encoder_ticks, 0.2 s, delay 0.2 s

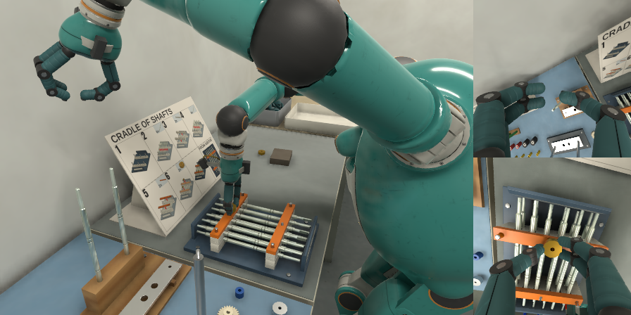R joints 110 7 -81 71 89 -83 162, 422 171 86, 2 0 -100, 25 -97 0, 19, tips 0 -20 144, 12 17 146, -12 17 146. L joints 138 84 -101 79 -82 78 -99, 616 411 410, 51 10 -86, -43 -83 -35, 19, tips 0 18 129, 12 -17 131, -12 -17 130. Torso joints 439. Base. Camera 153 796 554, 34 -83 -43, -93 -38 1
3298,2133,1131,2852,3066,1106,3888,19,0,-20,144,12,17,146,-12,17,146,3621,3002,902,2943,1113,2932,917,19,0,18,129,12,-17,131,-12,-17,130,439,0,0,2048

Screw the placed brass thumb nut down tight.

3301,2133,1139,2853,3064,1095,3701,25,0,-23,145,12,20,146,-12,20,146,3621,3003,902,2943,1113,2932,917,19,0,19,129,12,-18,131,-12,-17,130,440,0,0,2048
